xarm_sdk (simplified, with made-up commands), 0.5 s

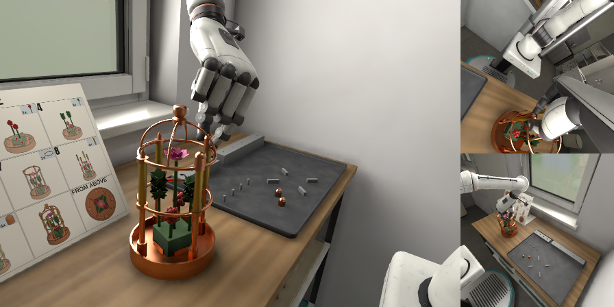R 524 15 229, 12 26 -96, -94 34 -2, 3, tips 22 49 176, 23 83 178, 9 64 89, -15 61 79, -31 60 72. Base. Camera 228 486 412, 44 -82 -36, -86 -50 11
arm.set_servo_cartesian([524.4, 15.4, 228.5, -178.5, 16.4, -109.3])
arm.set_gripper_position(19)
arm.move_thumb(22.0, 49.1, 176.2)
arm.move_index(22.5, 82.7, 177.9)
arm.move_middle(9.4, 64.1, 89.1)
arm.move_ring(-14.7, 61.2, 79.0)
arm.move_little(-31.4, 59.9, 72.0)
base.move(0.0, 0.0, 0.0)

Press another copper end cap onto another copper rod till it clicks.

arm.set_servo_cartesian([524.9, 15.9, 239.9, -178.6, 16.4, -109.3])
arm.set_gripper_position(75)
arm.move_thumb(22.0, 41.0, 176.4)
arm.move_index(21.6, 90.5, 178.2)
arm.move_middle(9.4, 63.2, 91.2)
arm.move_ring(-14.7, 60.2, 81.0)
arm.move_little(-31.4, 58.9, 74.0)
base.move(0.0, -0.2, 0.0)
